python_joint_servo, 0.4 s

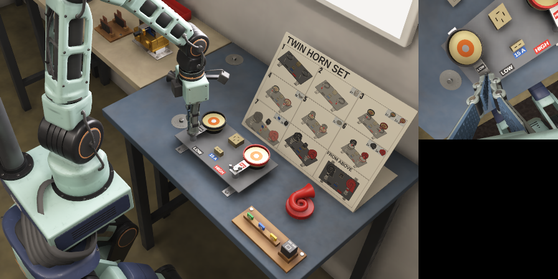R joints -19 8 -23 132 5 40 14, 363 -13 84, 0 0 -100, -36 -93 0, 3. Torso joints 284. Base. Camera -252 -791 1056, 46 52 -72, 76 -65 1
arm.servo_j([-0.335, 0.148, -0.396, 2.307, 0.087, 0.701, 0.241])
arm.gripper.move(0.003)
torso.move(0.284)
base.move(0.000, 0.000, 0.000)

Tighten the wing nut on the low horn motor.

arm.servo_j([-0.257, 0.149, -0.312, 2.300, 0.070, 0.711, -0.299])
arm.gripper.move(0.045)
